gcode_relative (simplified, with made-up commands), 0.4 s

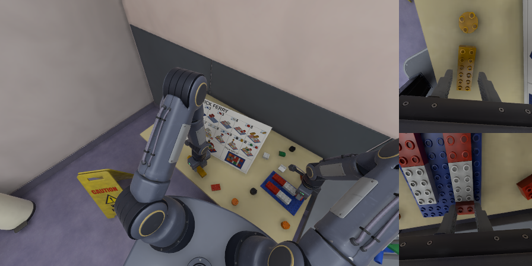R 408 -372 36, -9 -17 -98, 89 -46 0, 31. L 365 149 48, -1 0 -100, 85 -53 0, 46. Base. Camera 43 25 828, 55 21 -81, 35 -94 0

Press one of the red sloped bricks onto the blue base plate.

T1 G91 G1 X-0.2 Y1.1 Z-3.3 A0.0 B0.0 C0.0 S20.6
